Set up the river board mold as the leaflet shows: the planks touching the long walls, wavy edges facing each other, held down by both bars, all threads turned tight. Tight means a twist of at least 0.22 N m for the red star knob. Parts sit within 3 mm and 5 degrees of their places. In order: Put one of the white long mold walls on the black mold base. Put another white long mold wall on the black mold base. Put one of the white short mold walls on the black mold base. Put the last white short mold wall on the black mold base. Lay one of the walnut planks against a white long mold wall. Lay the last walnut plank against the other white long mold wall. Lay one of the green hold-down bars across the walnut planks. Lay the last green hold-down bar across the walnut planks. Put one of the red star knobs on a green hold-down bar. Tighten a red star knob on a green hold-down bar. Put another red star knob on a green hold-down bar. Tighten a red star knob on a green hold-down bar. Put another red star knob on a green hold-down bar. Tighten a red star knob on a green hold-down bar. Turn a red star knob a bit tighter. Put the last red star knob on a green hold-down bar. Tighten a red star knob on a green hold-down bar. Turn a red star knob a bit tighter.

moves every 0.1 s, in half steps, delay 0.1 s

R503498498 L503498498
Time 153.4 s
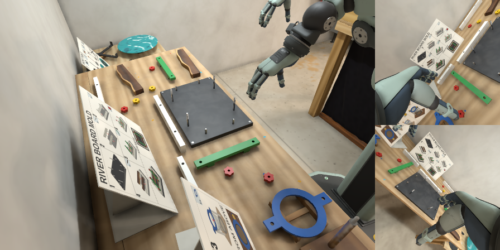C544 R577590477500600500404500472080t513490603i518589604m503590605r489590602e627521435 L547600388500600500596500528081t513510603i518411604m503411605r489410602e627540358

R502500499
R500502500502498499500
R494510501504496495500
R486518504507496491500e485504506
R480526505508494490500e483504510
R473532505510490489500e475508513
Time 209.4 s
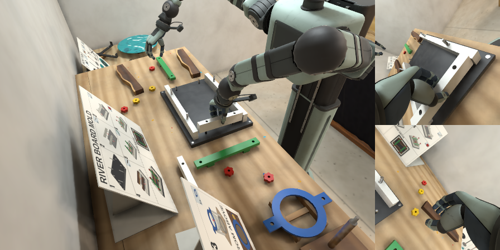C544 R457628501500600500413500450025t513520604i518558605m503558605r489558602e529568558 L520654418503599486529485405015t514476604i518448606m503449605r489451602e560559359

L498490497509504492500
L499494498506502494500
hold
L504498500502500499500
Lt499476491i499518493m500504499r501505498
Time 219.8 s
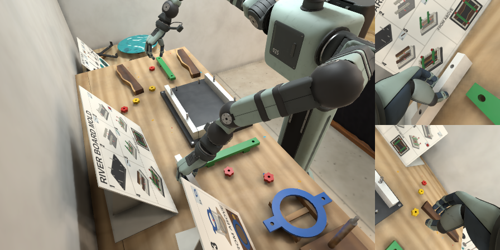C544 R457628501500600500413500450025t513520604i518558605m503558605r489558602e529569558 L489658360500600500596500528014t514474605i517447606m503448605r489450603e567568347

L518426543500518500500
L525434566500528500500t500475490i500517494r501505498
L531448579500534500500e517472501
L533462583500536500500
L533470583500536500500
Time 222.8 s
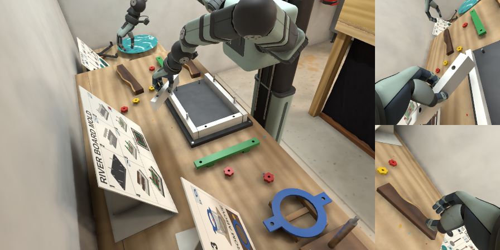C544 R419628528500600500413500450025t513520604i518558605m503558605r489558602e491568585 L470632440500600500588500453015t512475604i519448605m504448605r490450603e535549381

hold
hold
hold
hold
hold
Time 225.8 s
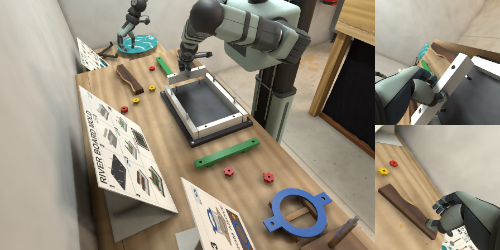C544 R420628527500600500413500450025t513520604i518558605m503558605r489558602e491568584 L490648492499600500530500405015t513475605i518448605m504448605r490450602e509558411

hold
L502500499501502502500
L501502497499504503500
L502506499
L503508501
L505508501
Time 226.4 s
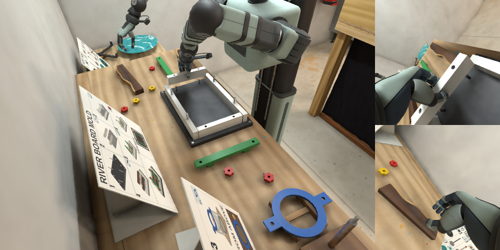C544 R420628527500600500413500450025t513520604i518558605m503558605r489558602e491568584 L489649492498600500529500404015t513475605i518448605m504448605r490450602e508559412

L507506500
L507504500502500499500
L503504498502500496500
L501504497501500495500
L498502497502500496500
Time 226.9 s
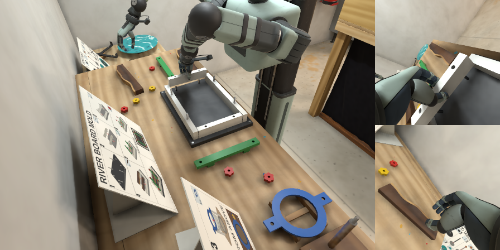C544 R420628527500600500413500450025t513520604i518558605m503558605r489558602e491568584 L490651492501600501529500404015t513475605i518448605m504448605r490450602e508561411

hold
L502500499
L502498499500500500500
L503498498
hold
hold
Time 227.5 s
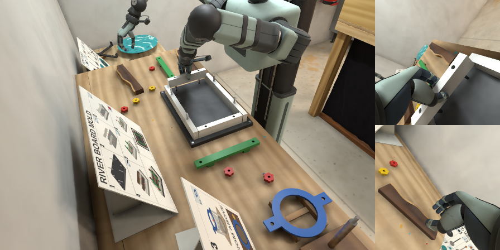C544 R420628527500600500413500450025t513520604i518558605m503558605r489558602e491568584 L490651492502600501529501404015t513475605i518448605m504448605r490450602e508562411

L503500501
L503506501498500501500
L503508501
L504508500
L503508498
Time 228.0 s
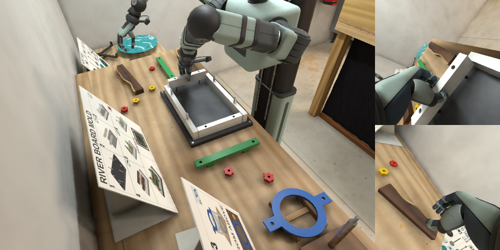C544 R420628527500600500413500450025t513520604i518558605m503558605r489558602e491568584 L490653492502600501529500404015t513475605i518448605m504448605r490450602e507562412

L503508498
L502508499
L502510499
L502510499
L502510499
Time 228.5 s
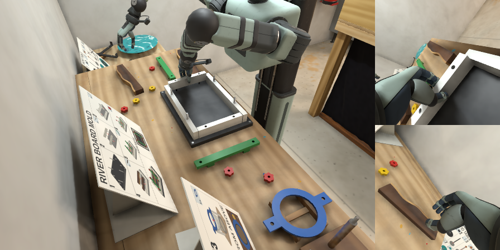C544 R420628527500600500413500450025t513520604i518558605m503558605r489558602e491568584 L490656492502600501529500404015t513475605i518448605m504448605r490450602e506565412

L502510499
L503510501
L504510500
L503508498
L502506499
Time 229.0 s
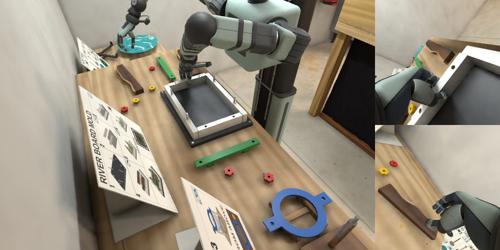C544 R420628527500600500413500450025t513520604i518558605m503558605r489558602e491568584 L490659492502600501529500404015t513475605i518448605m504448605r490450602e505567413

L502504499
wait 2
Lt501484495i500510496m500502499r500503499
Lt500497500i500502500m500501500r500501500
Lt500501500i500499500m500499500r500499500
hold
Lt500500499i500499500m500499500r500499500
Lt500501500i500499500m500498500r500499500
Lt500504500i500496500m500496500r500495500
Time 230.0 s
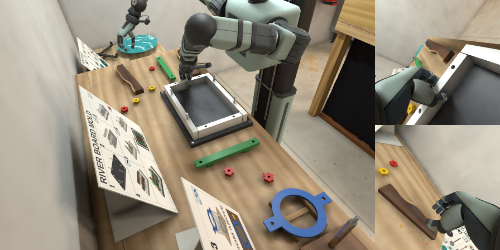C544 R420628527500600500413500450025t513520604i518558605m503558605r489558602e491568584 L490660492502600501529500404019t513478605i518446606m504447606r490448602e505567413

Lt500504500i500495500m500495500r500492500
Lt500502500i500496500r500494500
Li500499500
Lt500499500
hold
Lt500499500
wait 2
R500486496t500497500i500503500m500503500r501504500 L503478498
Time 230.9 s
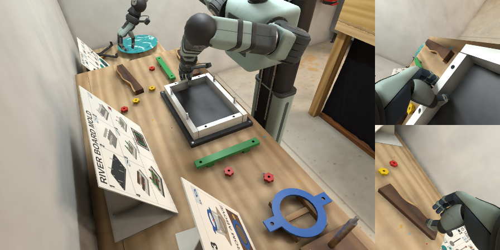C544 R420628527500600500413500450025t513520604i518558605m503558605r489558602e491568584 L490660492502600501529500404026t513480605i518442606m504442606r489441602e505567413

R494480494500498500500t500493500i500507500m500507500r501507500 L503452498
R486506488500494500500t500490500i500510500m500510500r500510500 L504430491501498502500e522456482
R478546483500492500500t500489500i500511500m500511500r500511500 L505420481e531452470
R472576480500492500500t500488500i500511500m500511500r500511500 L505424458500496500500
R472588480501494502500t500488500i500511500m500511500r500511500 L506434431500492500500
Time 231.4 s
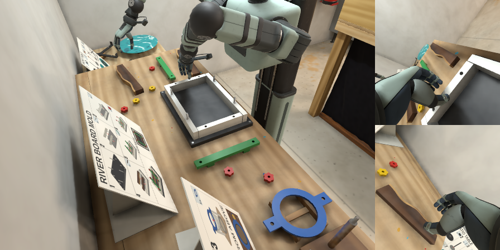C544 R415633524500600500415500447047t513510605i518570605m503570605r489570602e486567580 L490645489501600501530501405026t513480605i518442606m504442606r489441602e512555406

R477584481501494502500t500489500i500511500m500511500r500511500 L508454412500490500500
R482574485501494502500i500507500 L511470401500488500500
R489556490t500496500 L512482398500488500500
R495540496 L511488396500488500500e566504419
R499526498 L511492396499488498500e568510423
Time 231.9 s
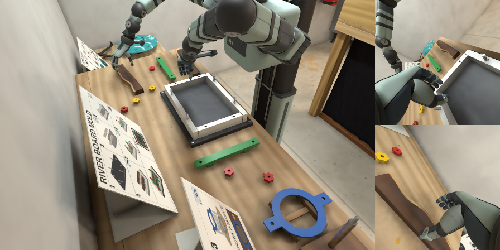C544 R410653521500600501418501443072t513497605i518582605m503582605r490582602e478572573 L492635464500600501539501408026t513480605i518442606m504442606r489441602e530551384

R502514499 L511492396497490499500e573512431
R502506499 L509492397498490501500
R503502501500498500500 L509492397500488500500
L510492394500488500500
L510492394498488501500
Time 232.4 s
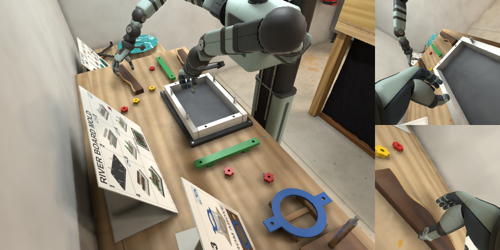C544 R409656521500600500418500442073t513497605i518582605m503582605r490583602e477573573 L494633436500600501549501413026t513480605i518442606m504442606r489441602e552555368

R503498498 L509492397498488501500
L507492398499488498500
L509492397499488498500
L509492397500488500500
L509492397498488501500e549530485
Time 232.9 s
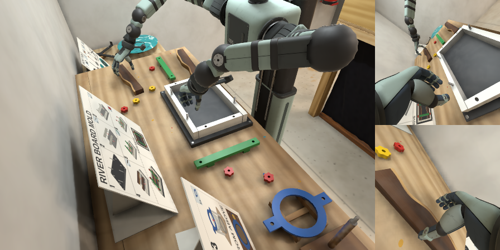C544 R409656521500600500418500442073t513497605i518582605m503582605r490583602e477573573 L496631408500600501559501419026t513480605i518442606m504442606r489441602e571562361

L510492399498488501500
L510492406500490500500
L507492417499490498500
L504494435497492499500
L504496456
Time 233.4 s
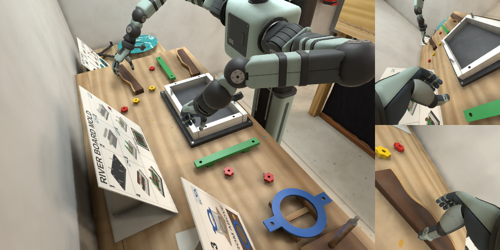C544 R409656520500600500418500442073t513497605i518582605m503582605r490583602e477573572 L497629383500600501567501425026t513480605i518442606m504442606r489441602e580567359

L505496476500498500500
L503498494500498500500
hold
L501498502
R501500502
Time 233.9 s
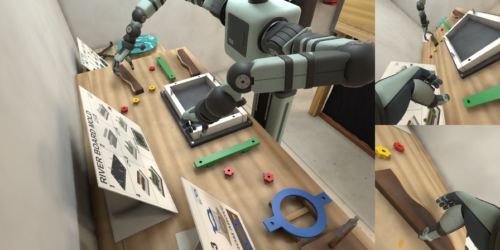C544 R409656520500600500418500442073t513497605i518582605m503582605r490583602e477573572 L498629379499600501568501426026t513480605i518442606m504442606r489441602e580567359

R499514503
R499528503
R499536503
R501536502498502501500t500501500i500498500m500498500r500499500
R503530501t500503500m500499500r500497500
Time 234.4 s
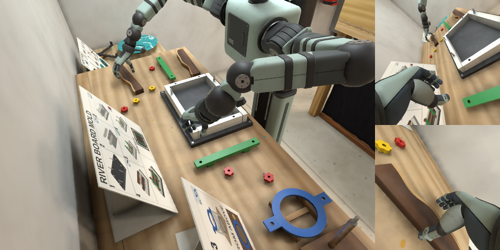C544 R409662521500600500418500442073t513497605i518582605m503582605r490583602e475576571 L498629378499600501568501426026t513480605i518442606m504442606r489441602e580567359

R503520501t500511501i500494501m501497500
R503510501t500502500i500499500
Rt500505500i500496500m500498500
Rt500496499i500501499
Rt500499500i500500499m500498500r500499500
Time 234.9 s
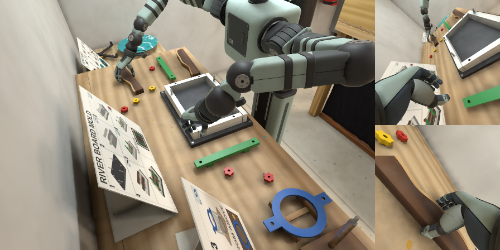C544 R409666521500600500418500443063t513502605i518577605m503579605r490580602e475577570 L498629379499600501568501426026t513480605i518442606m504442606r489441602e580567359

Rt500502500i500498500m500495500r500495500
Rt500504500i500494500m500495500
Ri500493501m500495500r500495500
Rt500503500i500494500m500495500r500495500
Rt500498500i500495500m500495500r500495500
Ri500500499m500495500r500495500
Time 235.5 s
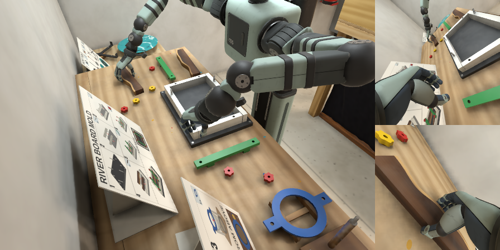C544 R409666521500600500418500443054t513505605i518570605m503572605r490573602e475577570 L498629379499600501568501426026t513480605i518442606m504442606r489441602e580567359

Ri500501500m500495500r500495500
Rm500498500r500495500
Rt500510500i500494500m500498499r500495500
Rt501521499i499487499m500495499
Rt501529496i499483498m500492498r500496499
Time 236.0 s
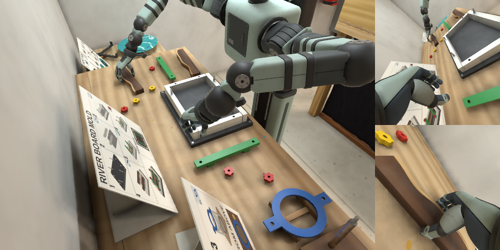C544 R409666521500600500418500443052t513504605i518568605m503568605r490567602e475577570 L498629378499600501568501426026t513480605i518442606m504442606r489441602e580567359

Ri499486498r500495499
Rt501528495i500484497m500490498
hold
R500498500500500500500
Rt501528496
R503498501
R503496501
R503480501e506496506
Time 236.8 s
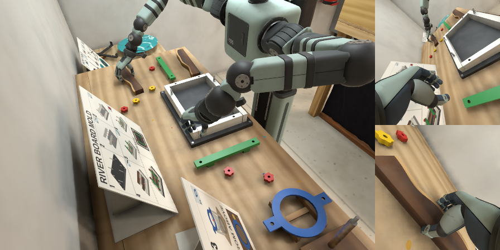C544 R409666521500600500418500443049t513505604i518567605m503567605r489566602e475577570 L498629378499600501568501426026t513480605i518442606m504442606r489441602e580567359

R503460501e510488508
R503436498500498500500e513478511
R507422496500496500500
R515416486500486500500
R527420479500474500500
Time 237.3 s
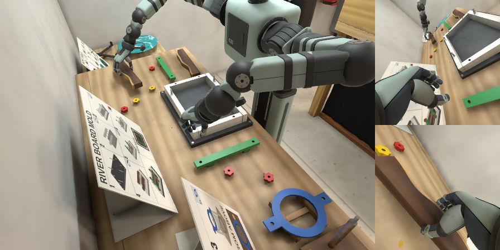C544 R410653520500600500419500441049t513505604i518567605m503567605r489566602e479571574 L498629379499600501568501426026t513480605i518442606m504442606r489441602e580567359

R533442473500468500500
R538468470500464500500
R538486470502464499500
R538494470502464499500
R537494469500464500500
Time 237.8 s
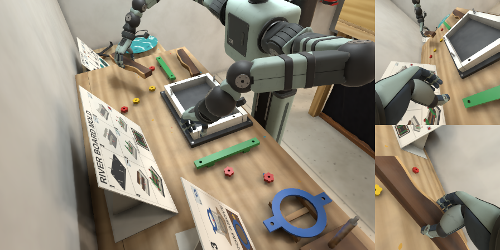C544 R419642513500600500442500419049t513505604i518567605m503567605r489566602e481567575 L498629379499600501568501426026t513480605i518442606m504442606r489441602e580567359

R539494468500462500500
R540494469500462500500
R540496469500464500500
R540496469500464500500
R540496469500462500500
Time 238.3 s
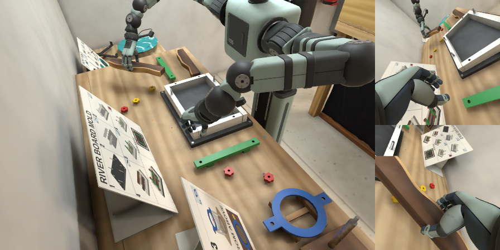C544 R429642504500600500472500404049t513505604i518567605m503567605r489566602e480565572 L498629379499600501568501426026t513480605i518442606m504442606r489441602e580567359

R538496470500462500500
R538496470500464500500t500529496i499485498m501492499
R539494468500464500500e487496478
R540496469500464500500e486496476
R538496470500464500500
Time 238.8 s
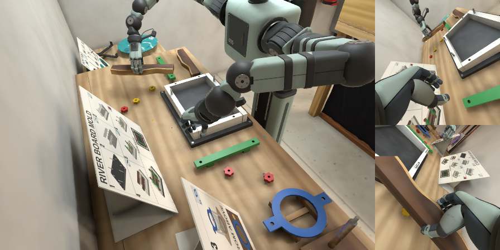C544 R439641496500600500507500400049t513505605i517567605m503567605r489566602e477563567 L498629378500600501568501426026t513480605i518442606m504442606r489441602e580567359

R540494469500462500500
R540496469500464500500
R540496469500464500500
R538496470500464500500
R538496470500464500500
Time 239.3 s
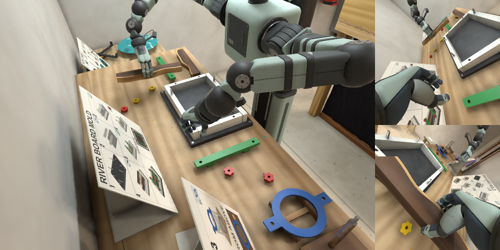C544 R449641488500600500540500408049t513505605i517567605m503567606r489566602e474559558 L498629378499600501568501426026t513480605i518442606m504442606r489441602e580567359

R538496470500464500500
R540494469500462500500
R540494469500462500500
R540496469500464500500
R538496470500464500500t499529496
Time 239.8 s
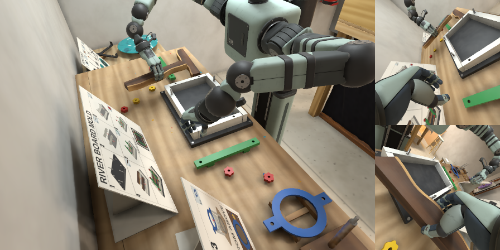C544 R459640480500600500569500428049t513505605i517567605m503567606r489566602e471555546 L498629378499600501568501426026t513480605i518442606m504442606r489441602e580567359

R538496470500464500500
R538496470498464501500
R539494472497464499500
R539494472500462500500
R539496472500464500500e499496443
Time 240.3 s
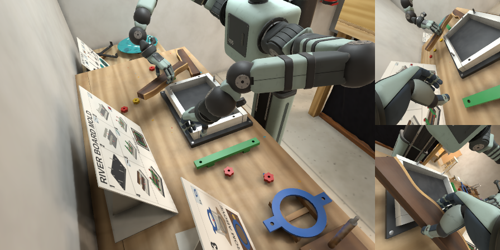C544 R468639471500600500589500455049t512505605i517567605m503567606r489566602e471552532 L498629378499600501568501426026t513480605i518442606m504442606r489441602e580567359

R540496469500464500500e501498443
R539496472500464500500
R539496472500462500500
R539494472498462501500
R539496472498464501500
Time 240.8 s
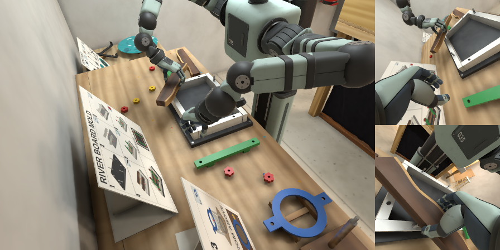C544 R479639463500600500599500488049t512505605i517567605m503567606r489566602e473550516 L498629378499600501568501426026t513480605i518442606m504442606r489441602e580567359

R539496472500464500500
R539496472500464500500
R539496472500464500500
R539500472500464500500
R539506472498464501500
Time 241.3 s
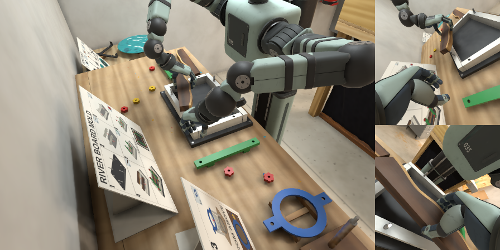C544 R489638455500600500598500522049t512505605i517567605m503567606r489566602e480548500 L498629378499600501568501426026t513480605i518442606m504442606r489441602e580567359

R534518475498468501500
R528532481498472501500
R517538490500484500500
R508538498500494500500
R502528503
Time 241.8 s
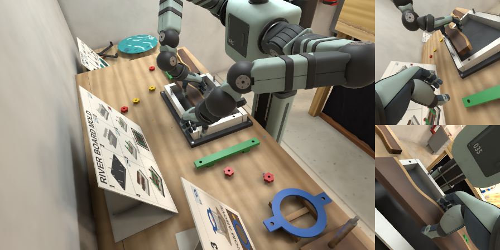C544 R495646449500600501590500544049t512505605i517567605m503567606r489566602e485552488 L498629378499600501568501426026t513480605i518442606m504442606r489441602e580567359

R502516503
R502506503
Rt501529496
hold
hold
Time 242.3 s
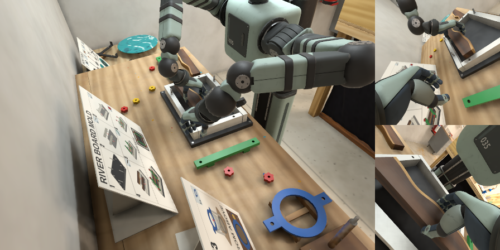C544 R495650449500600500590500544049t512505605i517567605m503567606r489566602e484553487 L498629378499600501568501426026t513480605i518442606m504442606r489441602e580567359

hold
hold
hold
R500498504
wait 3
R496496505
R491496508501502497500
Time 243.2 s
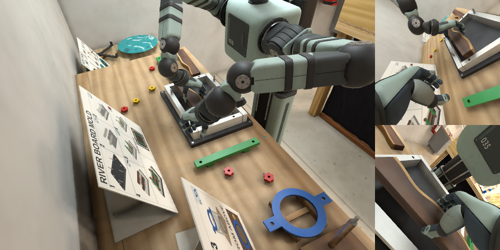C544 R495650449500600500590500544049t512505605i517567605m503567606r489566602e484553487 L498629378499600501568501426026t513480605i518442606m504442606r489441602e580567359

R492502507t502529496
R499508505
R501508506
R500504507
R501504506501500502500
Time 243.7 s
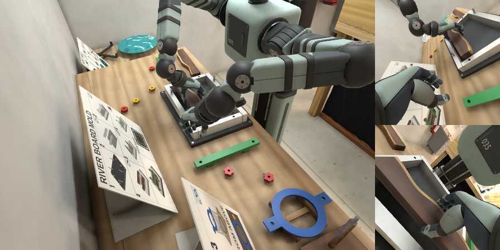C544 R494651450501600501590498543049t513505605i517567605m503567606r489566602e483555487 L498629378499600501568501426026t513480605i518442606m504442606r489441602e580567359

R502504503504500502500
R503504501
R502502499
R501500502501500502500
hold
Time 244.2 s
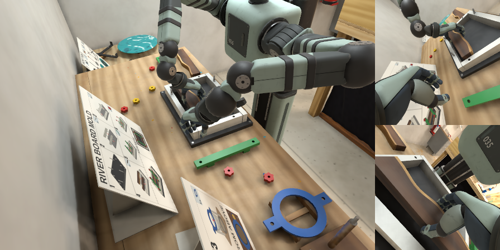C544 R494652450500600503590499543049t513505605i517567605m503567606r489566602e484556486 L498629378499600501568501426026t513480605i518442606m504442606r489441602e580567359

R502498503500500500500
hold
hold
R501506502
R503514501
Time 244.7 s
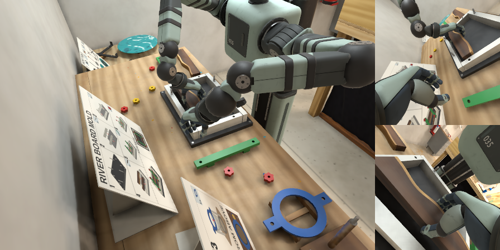C544 R494653451500600503590499543049t513505605i517567605m503567606r489566602e484556485 L498629378499600501568501426026t513480605i518442606m504442606r489441602e580567359

R503524501498498501500
R501528502
R502526503499498498500
R502520503
R502512503
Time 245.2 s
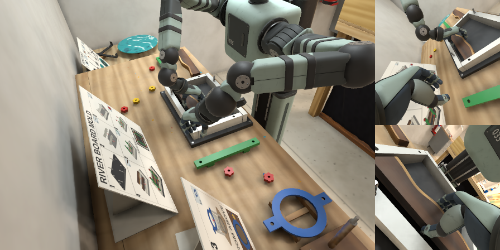C544 R494660450501600503589498545049t513505605i517567605m503567606r489566602e483561483 L498629378499600501568501426026t513480605i518442606m504442606r489441602e580567359

R501506502
hold
Rt500529496i500485497m500491498r501496500
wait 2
R502500503t499515499i500492499m500496499r500498500
Rt500501500i499500500m501500500r499500500
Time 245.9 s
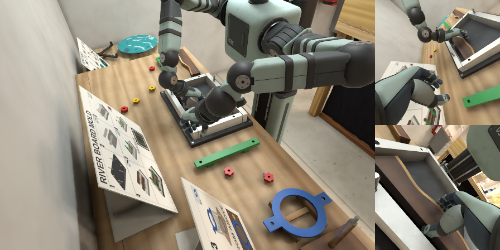C544 R494661450501600502589498545052t513503605i518568605m503568605r489566602e483561482 L498629378499600501568501426026t513480605i518442606m504442606r489441602e580567359

Rt500499500i500501500m500501500r500501500
Ri500501500m500501500
Ri500501500m500501500r500501500
R501500502t500499500i500501500m500502500r500502500
Rt500496500i500504500m500504500r500505500
Rt500496500m500504500
Rt500498500i500505500m500504500r500505500
Rt500502500i500504500m500504500r500505500
R502496503497500506500t500503500e498496504
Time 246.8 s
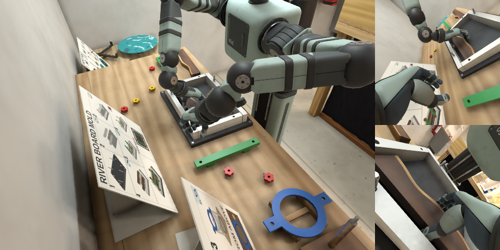C544 R494661450501600502589498545062t513499605i518574605m503573605r489573602e483562482 L498629378499600501568501426026t513480605i518442606m504442606r489441602e580567359

R505494504493500516500t500504500
R506490503489500525500
R508488505488500530500
R510486506487500533500
R511488507485500534500t499501500
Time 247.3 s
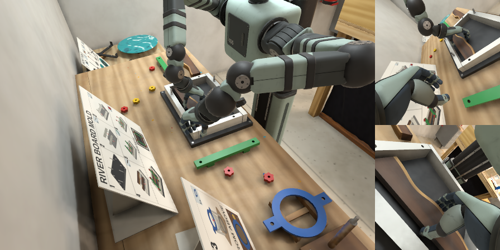C544 R494659450481598494588519544060t513502605i518575605m503575605r489576602e488552484 L498629378499600501568501426026t513480605i518442606m504442606r489441602e580567359

R510490506484502532500
R510490506486502531500e529472502
R505492504489500525500e515484503
R493494500e499500503
R486498496e489508502
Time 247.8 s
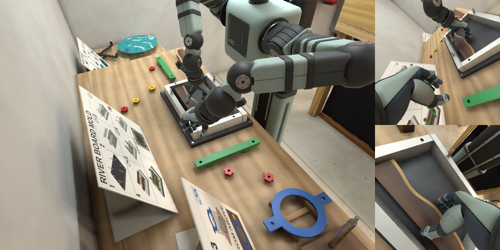C544 R495657451456588483578547540060t512503605i518576605m503576605r489576602e493546485 L498629378499600501568501426026t513480605i518442606m504442606r489441602e580567359

R484500496
R483500494
R483498494
R484500496
R480500493
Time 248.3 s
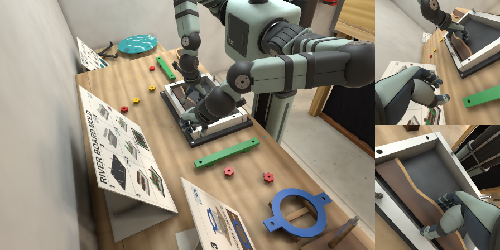C544 R490657449456588484579547540060t512503605i518576605m503576605r489576602e492547485 L498629378499600501568501426026t513480605i518442606m504442606r489441602e580567359

R484500496
hold
R496498500i500498500
Ri500497500m500497500
hold
